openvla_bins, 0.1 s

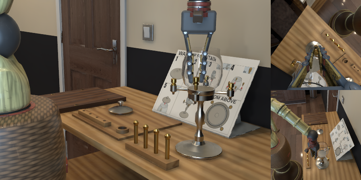R 172 -41 991, 0 97 23, -99 -3 15, 14. Camera 446, 0 -97 -23

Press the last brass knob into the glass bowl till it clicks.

128 130 128 128 128 128 0
